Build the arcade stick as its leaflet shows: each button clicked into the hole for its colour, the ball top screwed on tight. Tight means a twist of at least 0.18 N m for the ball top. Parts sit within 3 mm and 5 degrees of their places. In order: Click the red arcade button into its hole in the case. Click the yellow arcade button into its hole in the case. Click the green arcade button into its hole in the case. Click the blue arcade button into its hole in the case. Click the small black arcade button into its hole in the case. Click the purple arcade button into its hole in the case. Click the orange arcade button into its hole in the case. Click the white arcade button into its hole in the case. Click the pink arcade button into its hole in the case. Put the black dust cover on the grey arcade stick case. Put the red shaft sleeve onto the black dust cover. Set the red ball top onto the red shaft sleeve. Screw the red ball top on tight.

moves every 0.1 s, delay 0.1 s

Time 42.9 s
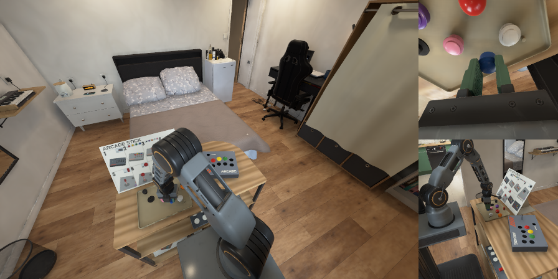C542 R456689342500600500600500502023e486566314

R543492534
R544493534
R544493534
R544493535
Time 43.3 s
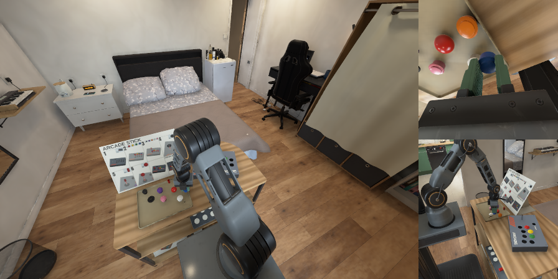C542 R474686356499600500600501502023e498563321

R544494535
R544494535
R544495535
R543495535
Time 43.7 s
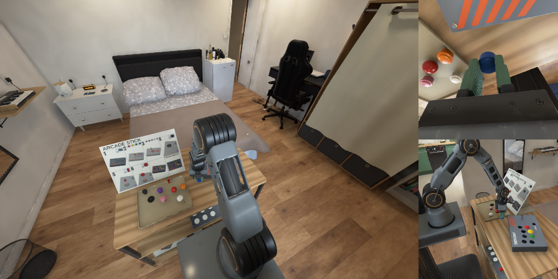C542 R493684371500600500600500502023e509563327

R543496534
R544496534
R544496535500500500500
R544497535
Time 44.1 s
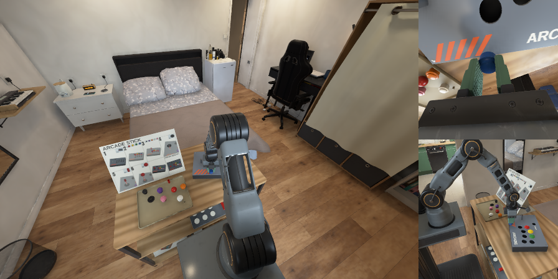C542 R509682383500600500600500502023e517565331

R544497535
R544498535
R544499535
R544502534
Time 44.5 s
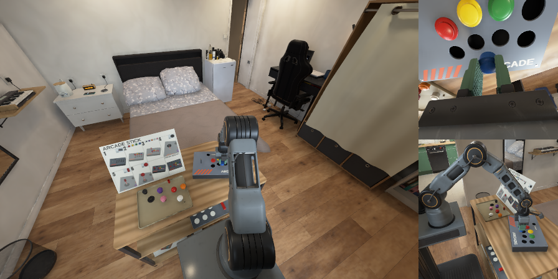C542 R530681399500600500600500502023e530573339

R538504529
R528507522
R516507514
R507504506
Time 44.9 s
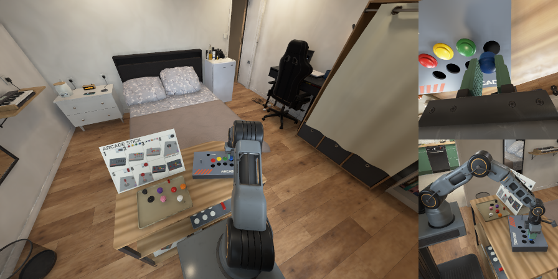C542 R542683409500600500600500502023e536581343

hold
hold
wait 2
R500504500
R500509501
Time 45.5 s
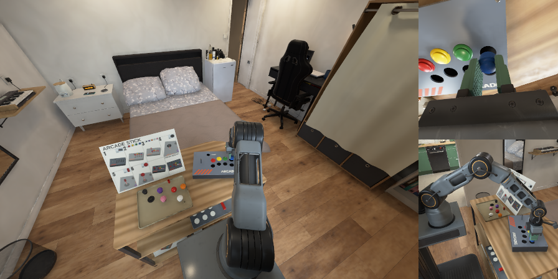C542 R543684409500600500600500502023e536581344

R500510501
R500508501
R500508500
R500511500
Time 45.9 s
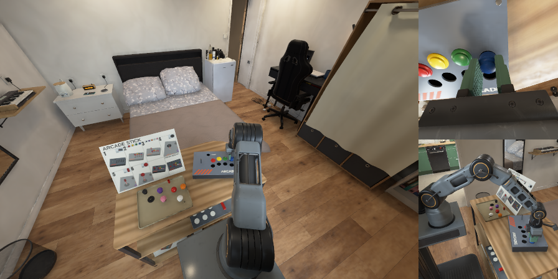C542 R543687410500600500600500502023e536584345

R500513500
R500511500
R500507500
R500506500
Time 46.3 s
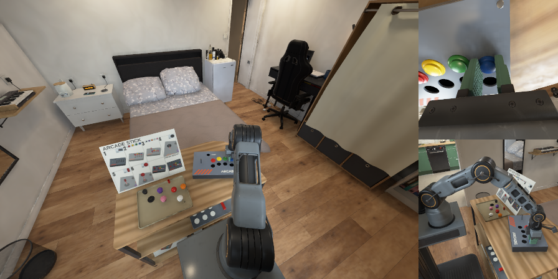C542 R543691410500600500600500502023e537586347

R500502500
R500498500
hold
R500497500
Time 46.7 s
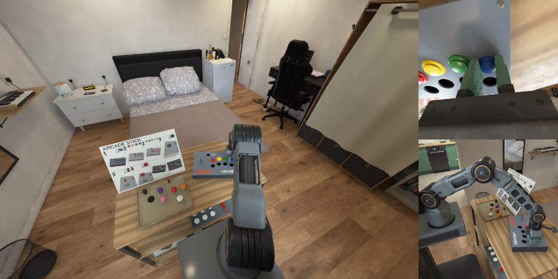C542 R543691409500600500600500502023e536586346

hold
hold
R500497500500500500510
R500497500500500500506
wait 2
R500498500
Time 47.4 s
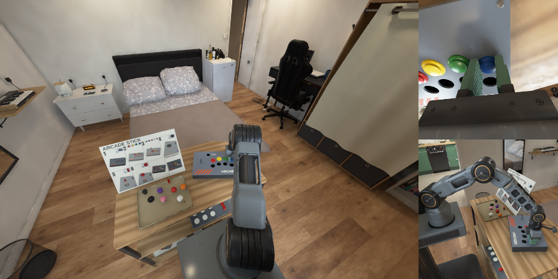C542 R543691409500600500600500502025e536585346

hold
R498495499
R494484497
R482476493
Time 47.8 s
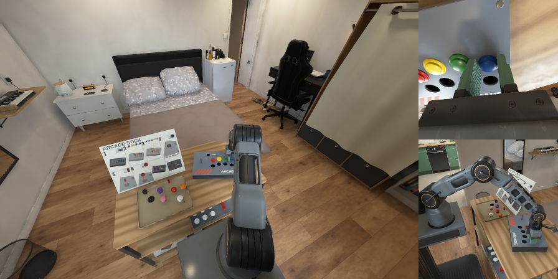C542 R542689409500600500600500502029e536583345

R467475487
R456480483
R450485480
R449491479
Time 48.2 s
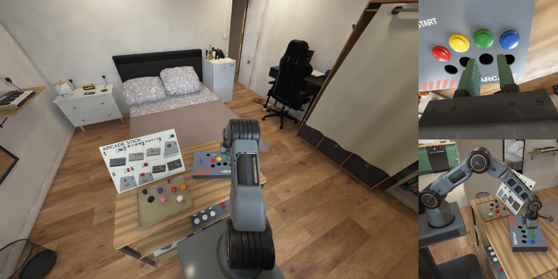C542 R531680405500600500600500502029e530575341

R449495479
R447498479
R447500479
R447501479500500500500
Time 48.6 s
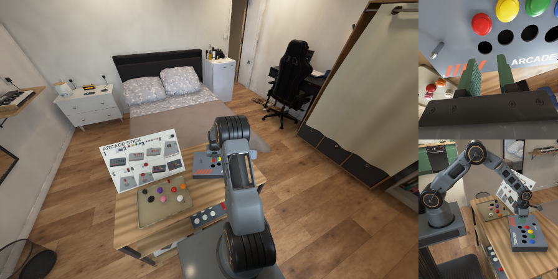C542 R506677395500600500600500502029e516569335

R448502479
R448503479
R448505479
R448506479
